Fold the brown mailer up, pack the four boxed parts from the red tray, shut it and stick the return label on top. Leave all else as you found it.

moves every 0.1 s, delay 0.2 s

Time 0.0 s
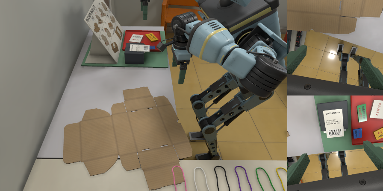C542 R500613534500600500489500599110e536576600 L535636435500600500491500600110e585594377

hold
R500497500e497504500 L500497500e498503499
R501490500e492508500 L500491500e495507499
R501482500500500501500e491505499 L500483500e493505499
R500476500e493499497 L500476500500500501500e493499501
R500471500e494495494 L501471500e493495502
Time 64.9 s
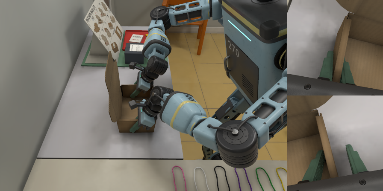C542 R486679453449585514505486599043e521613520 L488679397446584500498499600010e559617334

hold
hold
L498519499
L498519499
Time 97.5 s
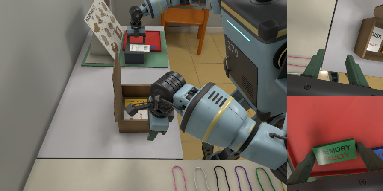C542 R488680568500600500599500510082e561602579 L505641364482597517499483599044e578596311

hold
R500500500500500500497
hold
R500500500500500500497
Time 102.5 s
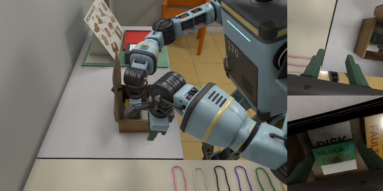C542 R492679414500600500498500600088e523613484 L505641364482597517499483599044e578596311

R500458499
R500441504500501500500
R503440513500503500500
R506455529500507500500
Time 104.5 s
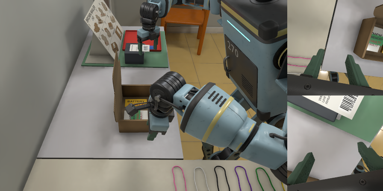C542 R507653514500600500585500553088e557598577 L505641364482597517499483598044e578596311

R508504565501517499500
R508505565500517500500
R508506565500517500500
R507518554500517500500
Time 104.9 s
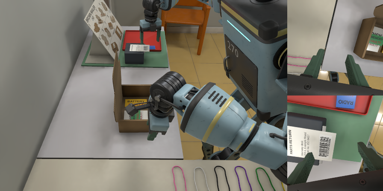C542 R510655543500600500595500530088e576592586 L505641364482597517499483598044e578596311

R504540534501515500500
R502542516501511500500
R501523505
R500505500
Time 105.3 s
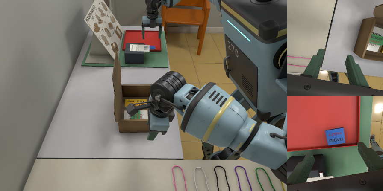C542 R513667562500600500600500507088e582591588 L505641364482597517499483598044e578596311

hold
hold
hold
R500504499500500500475
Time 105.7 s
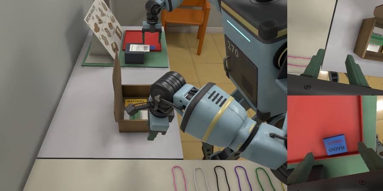C542 R513670563500600500600500504088e582591588 L505641364482597517499483599044e578596311

R500508499
R500509499
R500509498
R500514499
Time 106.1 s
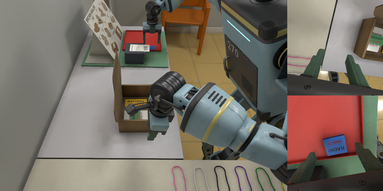C542 R513672562500600500600500504064e581592588 L505641364482597517499483599044e578596311

R500517500
R500515500
R500509500
R500504500
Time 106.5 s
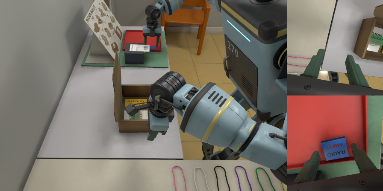C542 R513678562500600500600500504063e579593587 L505641364482597517499483599044e578596311

hold
hold
R500500500500500500497
hold
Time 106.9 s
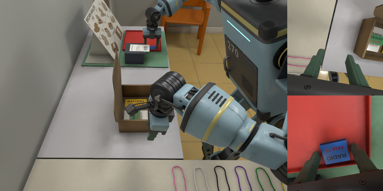C542 R513680562500600500600500504063e579594587 L505641364482597517499483599044e578596311

R500500500500500500497
hold
R500500500500500500497
hold
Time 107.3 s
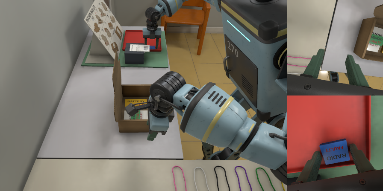C542 R513680562500600500600500504058e579594587 L505641364482597517499483599044e578596311

R500500500500500500497
hold
R500500500500500500497
hold
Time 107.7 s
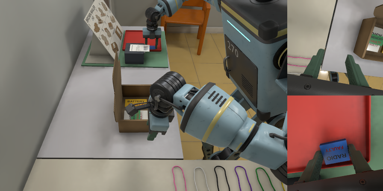C542 R513680562500600500600500504052e579594587 L505641364482597517499483599044e578596311

R500500500500500500497
hold
R500496500
R500473499
R499449496500499500500
R498445483500495500500
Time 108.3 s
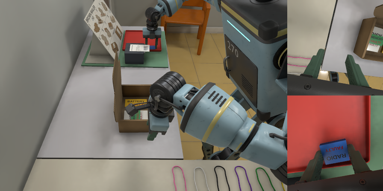C542 R513678562500600500600500504049e580593587 L505641364482597517499483599044e578596311

R496455466500490499500
R493472450500485499500
R492488440500482500500e466510491
R492496436500481500500
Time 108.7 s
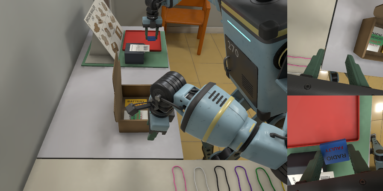C542 R511656552500600500599500515049e578592587 L505641364482597517499483599044e578596311

R491495435500481500500
R492497434499481499500
R492497435499480500500
R492497436500480500500
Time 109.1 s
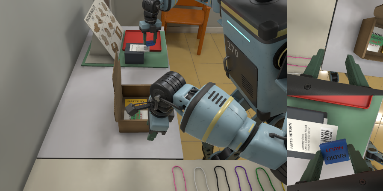C542 R508654524500600501591500542049e559597579 L505641364482597517499483599044e578596311

R492497436500480500500e454507462
R492497435499479500500e456505457
R492498435499478500500e459504453
R492500437500478500500
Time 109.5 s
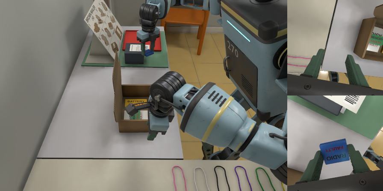C542 R505652496500600500574500567049e539601562 L505641364482597517499483599044e578595311

R491499436500477501500
R490500437500476500500
R488501438500475500500
R484502441499474500500
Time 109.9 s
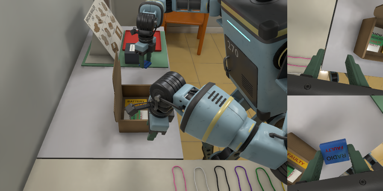C542 R501652469500600500547500588049e524602538 L505641364482597517499483599044e578596311

R481504445499475501500
R482513452500478501500
R485520462500482501500
R491516479499490500500
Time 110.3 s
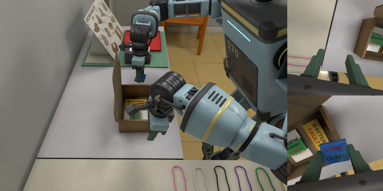C542 R494654444500600500511500599049e518603514 L505641364482597517499483599044e578596311

R496506494499497500500
hold
R500500501500500501500
hold
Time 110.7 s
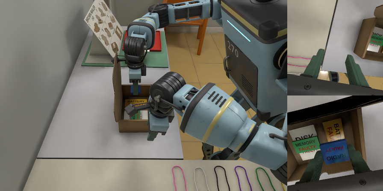C542 R491659436501600500498500600049e518604508 L505641364482597517499483599044e578596311

R500503500
R500521501
R500539501
R500541500
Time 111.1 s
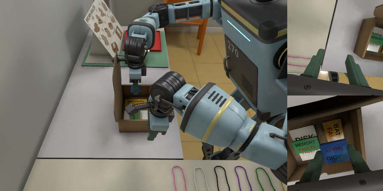C542 R491660436500600500498500600049e518606508 L505641364482597517499483598044e578596311

R500532500
R500524500
R501517500
R500508500
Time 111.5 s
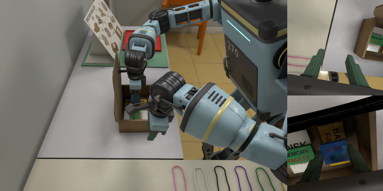C542 R491676436500600500498500600049e520613507 L505641364482597517499483599044e578596311

hold
hold
R500502500500500500511
hold
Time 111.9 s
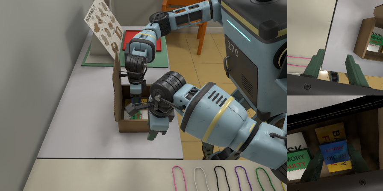C542 R491679436500600500498500600049e520614507 L505641364482597517499483599044e578596311

hold
hold
R500487500 L500501504502501500500
R501466500 L499504512506502500500
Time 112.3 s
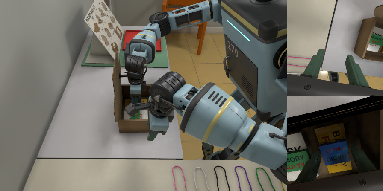C542 R491679436500600500498500600060e520614507 L505641364482597517499483599044e578596311

R501451499499500500500 L498507517510502501500
R501447498497500499500 L498508519511502501500
R501448495495500499500 L498507518510502500500
R500448493493500500500 L498507519510502500500
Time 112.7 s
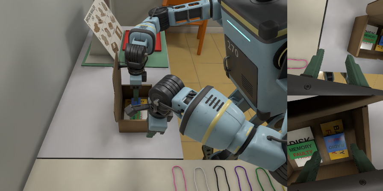C542 R492661435500600498498502600060e518606509 L504643371482594529502471596044e578599311

R500448492491500500500 L498507519510502501500
R500448491490500500500 L499507518510502501500
R500448491490500500500 L499507518510502500500
R500448491490500499500 L498507519511502500500
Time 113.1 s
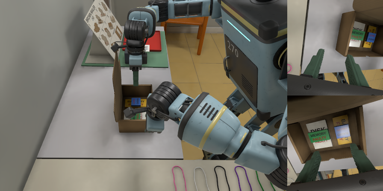C542 R492639432500599485498515599060e517597512 L503646379483589543505457590044e577603312

R500448490490500499500 L498506518511502501500
R499448490490500500500 L499507518510502501500
R491454490490500501500 L499509520509502500500
R475464490490500503500 L499513523508502500500
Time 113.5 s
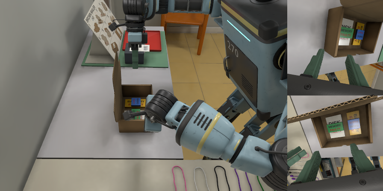C542 R492616428501596471498529596060e517589513 L503649387484581557508444582044e577608314

R460479490492500505500 L498517523506502500500
R451494491494500506500 L498520522e492509508
R459503494496500505500 L499517516
R480504498 L500508508
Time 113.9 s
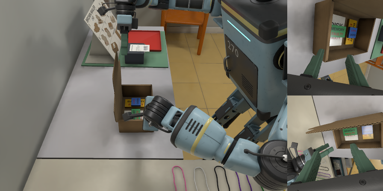C542 R477605424495591459496541591060e517585507 L502656396486575564510436577044e574614317

R495500500500500502500
hold
R500501500 L501500500
hold
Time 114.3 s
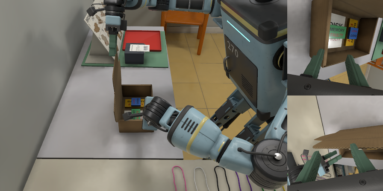C542 R472606423493590458494542591060e517585505 L502658399486575564510437577044e573614318

hold
R500501500
hold
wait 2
R500504499500500500460 L500503500500500500460
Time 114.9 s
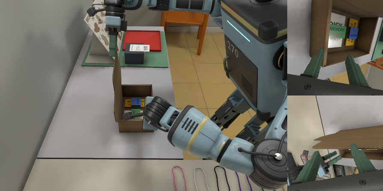C542 R472607423493590458494542591060e517585505 L502658399486575564510437577044e573614318

R500507499500500500460 L500507499500500500460
R500508500500500500460 L500509499500500500460
R500507500500500500460 L500508500500500500470
R500508500500500500473 L501507500
R500508500 L501507500
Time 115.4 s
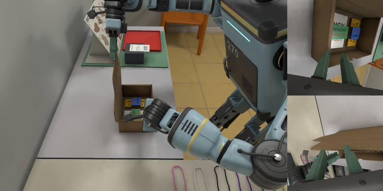C542 R472609423493590458494542591020e517587506 L502661398486575564510437577009e573616318

R500508500 L500508499
R501509500 L500509499500499500500
R506508500500499501500
R510509500500499503500
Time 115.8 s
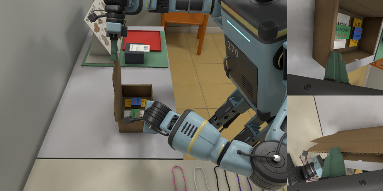C542 R472612423492590458494542591000e517589507 L502662398485575565510436576000e574617319

R511511500500500505500
R510513500501500506500
R506517500501500506500
R501519500502500506500
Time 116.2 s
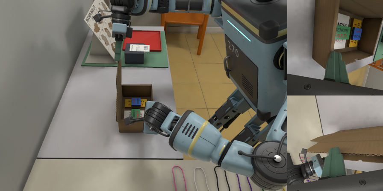C542 R477612423487589456491543590000e517590512 L502662398485574565510436576000e574617319

R499521500502500507500
R501523500502500508500
R511522500501500510500
R521518500500500512500
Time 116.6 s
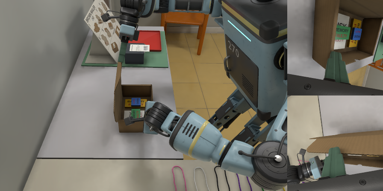C542 R478616423477587456486541590000e517593516 L502662398485574565510436576000e574617318

R521521500500500512500
R515527500501500511500
R508529500501500510500
R503529500500500510500
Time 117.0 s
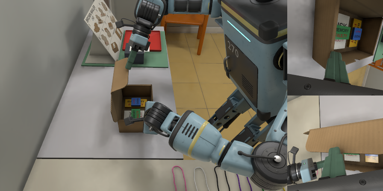C542 R486624423462582456480539590000e518598522 L502663398485574565509436576000e574617318

R497525500500500510500
R491522499500500510500
R488516499500500511500
R489511499500500511500
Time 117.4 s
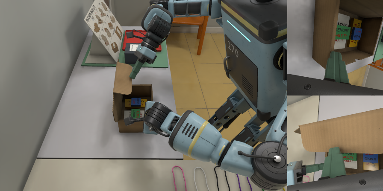C542 R487635423450575457474535590000e519604524 L502663398485574565509436576000e574617318

R494507499500500507500
R498502499500500502500
R506496500500500496500
R513490500500500492500
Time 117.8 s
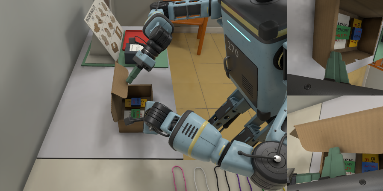C542 R484638423441568456470532590000e520607524 L502663398485575565509436576000e574617318

R517487500501500490500
R517488500501500490500
R511493499500500493500
hold
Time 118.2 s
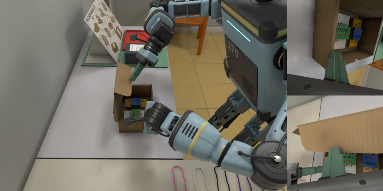C542 R490634423449574457474534590000e519603524 L502663398485574565509436576000e574617318

hold
hold
hold
R499481515498499496500 L500491487499500500540
R500465532496498492500 L499476474499500499540
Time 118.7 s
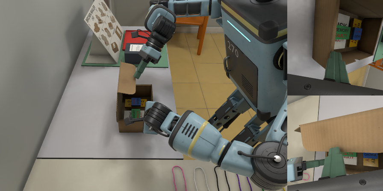C542 R492632423452576457475535590000e519602523 L502663398485575565509436576000e574617318

R503472548494498491500 L492471465499500500540
R506493558494498489500 L487481461499500499540
R505503564494497488500e534502564 L482491458500500499540
R503505563494497489500 L479496456500500499540
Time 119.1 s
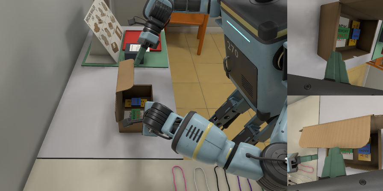C542 R493623438462578451478544587000e526599543 L500654387485575564509437577003e577612315

R497510560494498488500 L479499455500500498540
R487516555494498488500 L478498458500500498540e486493508
R472524541494498489500 L471498469500500499540e477492516
R460531525495498490500 L464496482499500499540e468493525
